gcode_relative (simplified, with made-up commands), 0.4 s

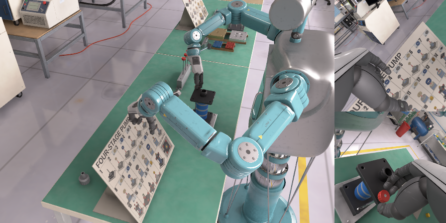R 423 -101 997, 0 0 -100, -39 92 0, 30, tips 15 24 124, 24 70 125, 6 69 125. L 506 386 1108, -5 -13 -99, -94 34 0, 44, tips 15 -6 124, 15 -87 125, 6 -44 74. Base. Camera 191 1106 1783, 24 -75 -62, -95 -30 0

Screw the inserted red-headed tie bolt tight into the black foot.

T1 G91 G1 X1.2 Y3.0 Z-3.4 A0.1 B-0.1 C49.8 S30.5
T2 G91 G1 X0.0 Y0.0 Z0.0 A0.0 B0.0 C0.0 S44.0
